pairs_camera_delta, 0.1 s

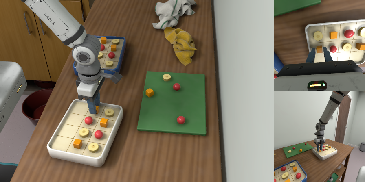R -136 50 1119, 2 74 67, -26 65 -71, 28. Base. Camera 840, -3 -74 -67

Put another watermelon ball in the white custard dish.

position x=+19 y=-21 z=-22 rotation rx=+0.0 ry=+0.1 rz=-0.1 grip=+13 | base forward=+0 left=+0 turn_left=+0.0
